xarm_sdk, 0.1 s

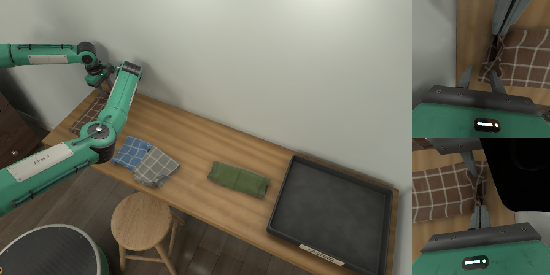R 763 -14 22, -6 44 -90, 98 21 4, 2. L 768 84 17, 8 -9 -99, -99 -10 -7, 43. Base. Camera 234 -809 927, 50 33 -80, 55 -83 0
right.set_servo_cartesian([762.5, -13.6, 22.4, 177.7, -26.1, 103.1])
right.set_gripper_position(17)
left.set_servo_cartesian([767.9, 84.4, 17.1, -176.0, -5.5, -84.8])
left.set_gripper_position(329)
base.move(0.0, 0.0, 0.0)

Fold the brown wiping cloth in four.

right.set_servo_cartesian([763.1, -13.2, 24.6, 177.7, -26.0, 103.1])
right.set_gripper_position(0)
left.set_servo_cartesian([767.9, 86.5, 14.8, -176.3, -5.4, -85.0])
